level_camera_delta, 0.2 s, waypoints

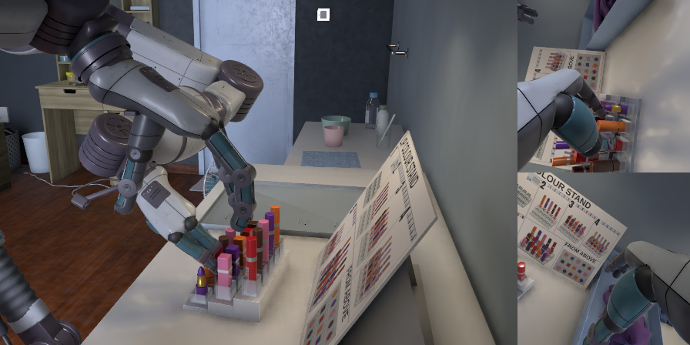R -88 209 550, 0 100 0, 97 0 -23, 119, tips 21 -14 152, 30 130 154, 6 130 155. L -89 395 783, 52 81 27, -53 6 85, 18, tips 21 -31 153, 23 -86 155, 9 -54 93. Base. Camera 462, 0 30 96, 100 0 0

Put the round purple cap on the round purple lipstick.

R500500500500500500500t500500500i500500500 L500484500t500500500i500500500m500500499 B500500500
